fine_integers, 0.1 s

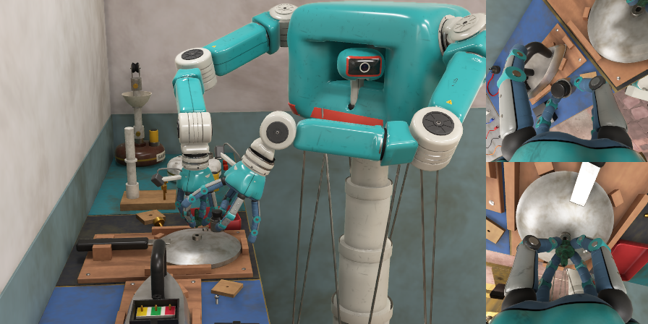R 517 -101 88, 0 -1 -100, -91 -42 0, 21, tips 0 -20 121, 15 0 122, 0 14 121, -18 0 122. L 593 67 156, 41 -34 -85, -61 -79 2, 22, tips 0 16 123, 75 0 122, 0 -19 123, -75 0 122. Base. Camera 1342 927 617, -66 -70 -29, -73 69 0
51663,-10062,8825,26388,-16915,56,2065,0,-1959,12115,1544,0,12158,0,1446,12114,-1776,0,12222,59346,6724,15588,26964,-9155,7646,2154,0,1599,12305,7528,0,12198,0,-1895,12262,-7496,0,12191,0,0,0

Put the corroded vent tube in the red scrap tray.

50522,-11087,9875,26440,-16950,203,570,0,843,10192,-2158,0,9055,-200,-2056,9211,2214,0,8540,59332,6722,15634,26963,-9156,7651,699,0,151,11531,7574,0,12134,0,-48,11253,-7505,0,12183,-1,0,-3
